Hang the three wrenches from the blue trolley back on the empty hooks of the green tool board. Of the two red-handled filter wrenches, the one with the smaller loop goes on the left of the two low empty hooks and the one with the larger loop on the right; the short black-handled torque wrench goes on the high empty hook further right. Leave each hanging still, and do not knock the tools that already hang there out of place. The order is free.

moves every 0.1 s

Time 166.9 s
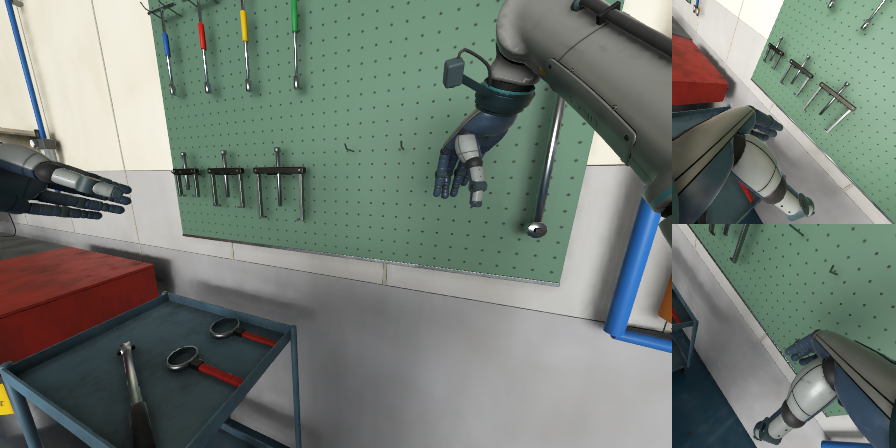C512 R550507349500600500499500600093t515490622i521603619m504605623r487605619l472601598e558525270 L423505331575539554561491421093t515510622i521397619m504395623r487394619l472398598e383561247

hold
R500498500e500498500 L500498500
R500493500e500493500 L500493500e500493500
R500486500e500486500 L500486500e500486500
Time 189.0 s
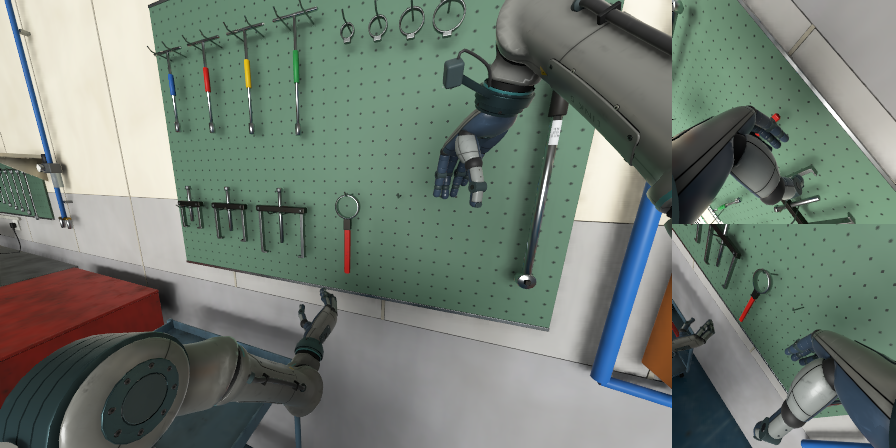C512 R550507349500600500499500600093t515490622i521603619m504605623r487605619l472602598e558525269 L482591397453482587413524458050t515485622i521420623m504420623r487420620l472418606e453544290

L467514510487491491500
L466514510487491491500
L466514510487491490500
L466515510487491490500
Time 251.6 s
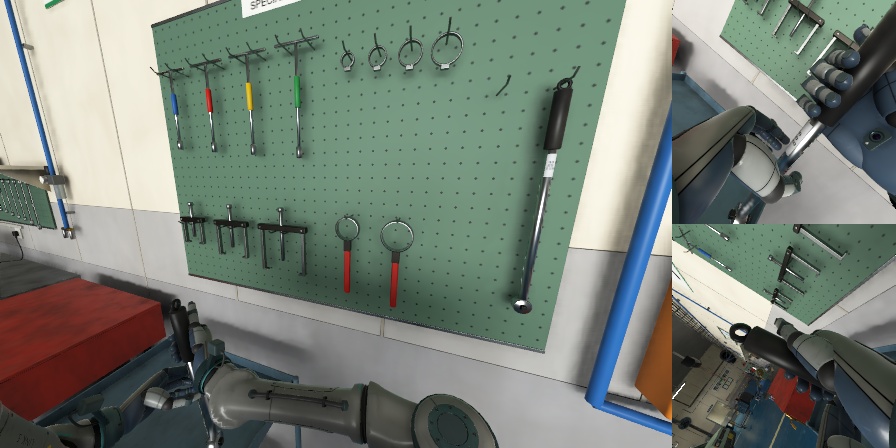C512 R407582351402483489488503599000t566596578i521545588m505536581r489534576l472543574e537581304 L423616356590525536538497408041t515481622i521424623m504424623r487424619l472422607e420536275

R501486499e499481500 L501488499e497486503
Re499490500 Le497493502
Re499495500
Rm500499494e499496500
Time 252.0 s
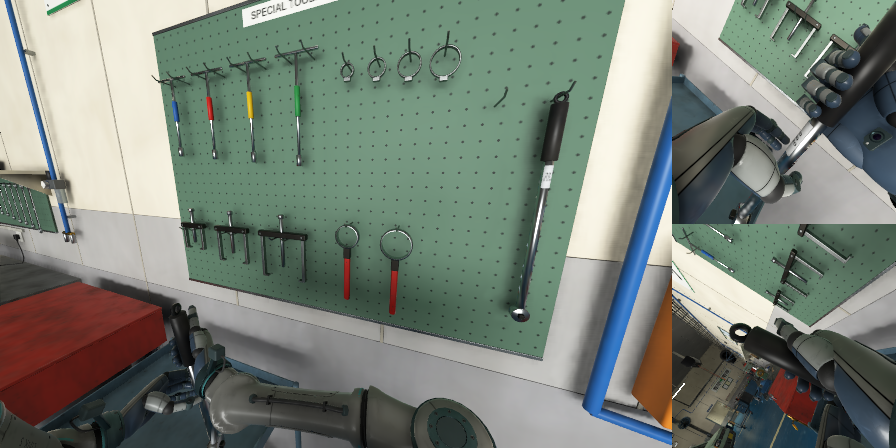C512 R407584351402483489489503599000t566596578i521545588m505536581r489534576l472542573e537584304 L423618356590525536538497408041t515481622i521424623m504424623r487424619l472422607e418539276

Re499495500
Re499495500
Re498494500
Re498494500
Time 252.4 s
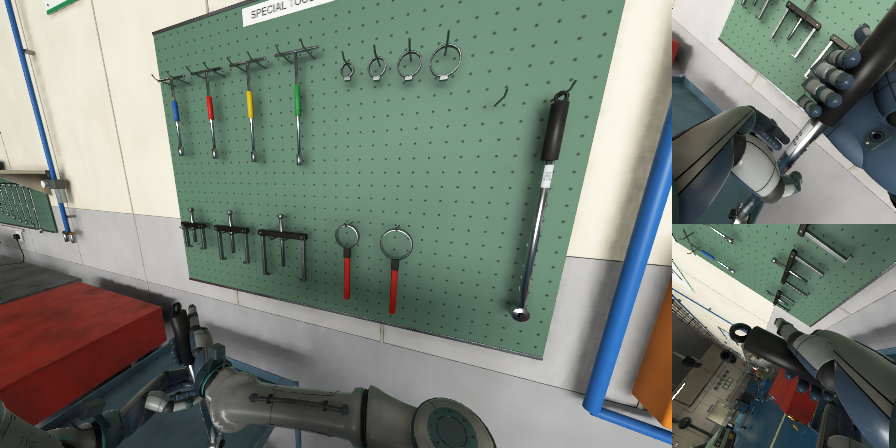C512 R407584351402483489489503599000t566596578i521545588m505536581r489534576l472542573e537583304 L423618356590525536538497408041t515481622i521424623m504424623r487424619l472422607e419538276

R503496501e502492500
R512492504e510491502
R522487507e519488503
R531482510e528483502
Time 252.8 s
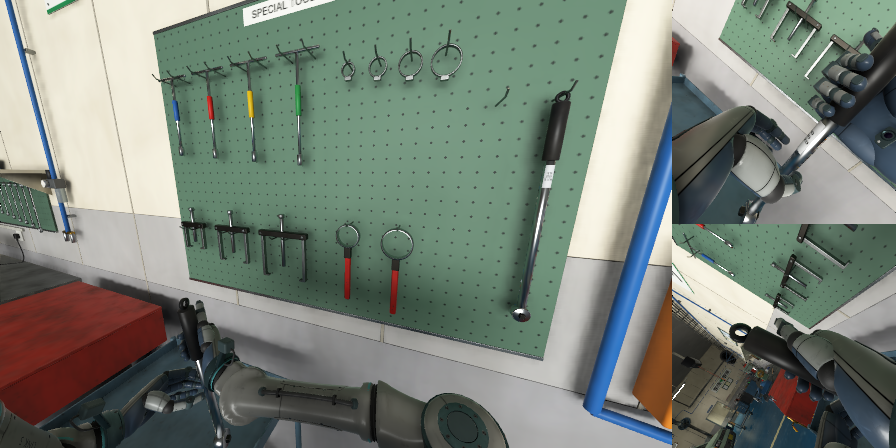C512 R412581353402483489489503599000t566596578i521545588m505536581r489534576l472542573e542582305 L423618356590525536538497408041t515481622i521424623m504424623r487424619l472422607e419538276

R538478511501502498500e532478501
R543477509501504497500e535471498
R545477505500507497500e536465493
R548476502500510497500e536458487
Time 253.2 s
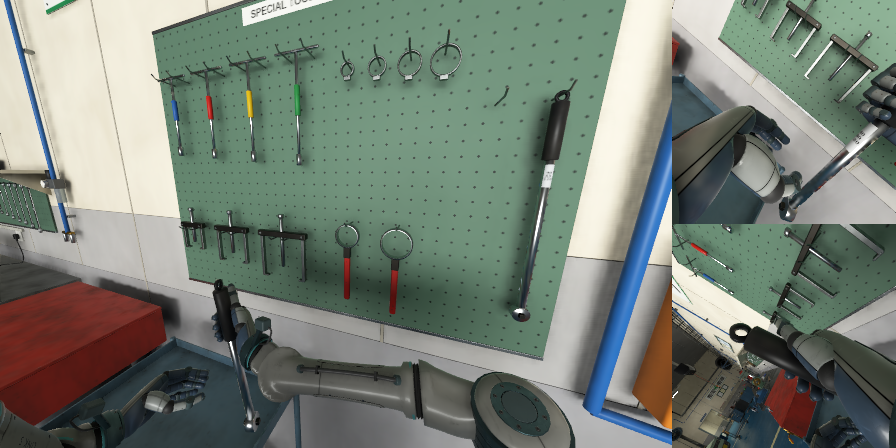C512 R430573358401484496496503600000t566596578i521545588m505536581r489534576l472542573e557572304 L423618356590525536538497408041t515481622i521424623m504424623r487424619l472422607e419538276

R550476500500512497500e534456482
R551476500500514497500e532458478
R551478500500514497500e530462475
R551478500500514497500e529466473
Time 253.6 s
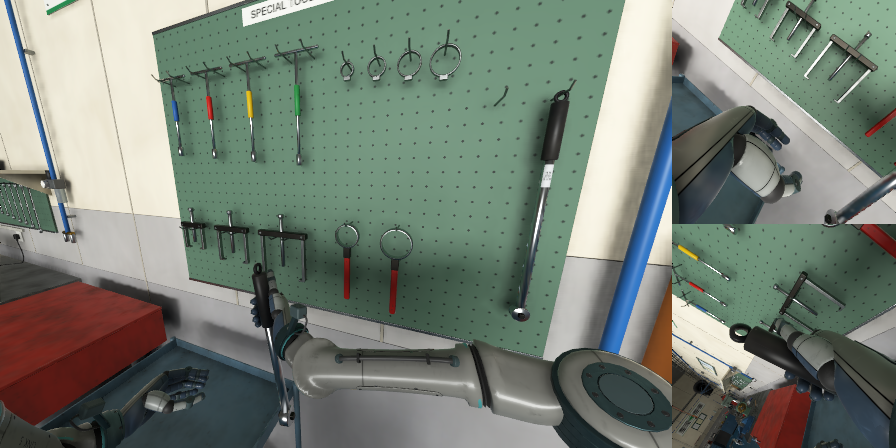C512 R452564359402485516516504599000t566596578i521545588m505536581r489534576l472542573e572555296 L423618356590525536538497408041t515481622i521424623m504424623r487424619l472422607e418538276

R551477500499514497500e528470471
R551477500499514496500e526473469
R551478500499514496500e524477468
R551478500499514497500e523480467
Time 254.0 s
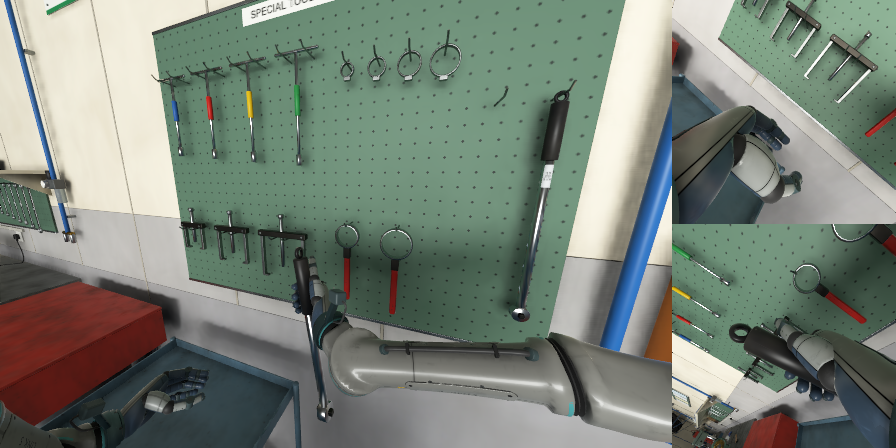C512 R475556361408488537536505593000t566596578i521545588m505536581r489534576l472542573e584545283 L423618356590525536538497408041t515481622i521424623m504424623r487424619l472422607e418538276

R551477500499514497500e520484468
R550477501499515497500e519486468
R550478501499515497500e517489469
R551478501499514496500e517491469
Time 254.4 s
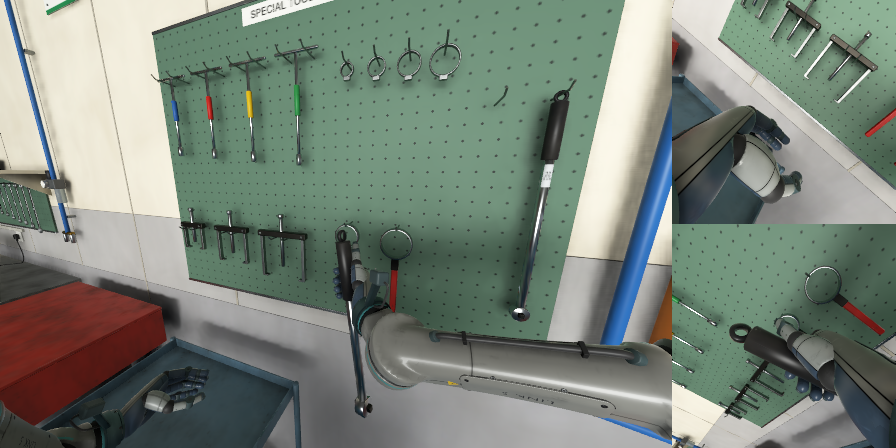C512 R497547362418490556556505583000t566596578i521545588m505536581r489534576l472542573e593540270 L423618356590525536538497408041t515481622i521424623m504424623r487424619l472422607e418538276

R551478501499514496500e518497472
R552477501498515497500e521507480
R551479501498515497500e523516488
R551479502498515497500e520517490
